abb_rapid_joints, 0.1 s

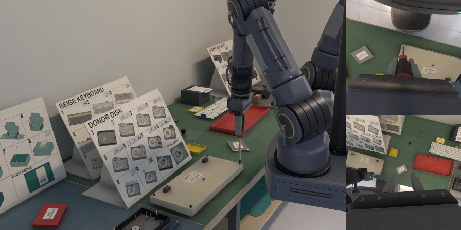R joints 52 -27 26 104 8 73 -39, 328 -328 463, 39 5 -92, 15 -99 1, 38. L joints -43 45 9 111 -28 43 -109, 298 -78 168, 0 -1 -100, 4 100 -1, 29. Torso joints 587. Base. Camera -45 1360 754, 36 -87 -34, -93 -37 -2
T_ROB_R: MoveAbsJ [51.9,-27.1,25.8,104.0,7.7,72.7,-39.1], vmax, fine, tool0;
T_ROB_R: g_MoveTo 38.3;
T_ROB_L: MoveAbsJ [-42.9,45.3,8.6,111.0,-28.0,43.1,-108.7], vmax, fine, tool0;
T_ROB_L: g_MoveTo 28.8;
Set_torso [587.4];
Set_base [0.0,0.0,0.0];

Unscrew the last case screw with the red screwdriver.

T_ROB_R: MoveAbsJ [51.9,-27.0,25.8,103.9,7.7,72.8,-39.1], vmax, fine, tool0;
T_ROB_L: MoveAbsJ [-49.0,44.8,1.0,111.6,-20.9,40.8,-83.2], vmax, fine, tool0;
T_ROB_L: g_MoveTo 0.5;
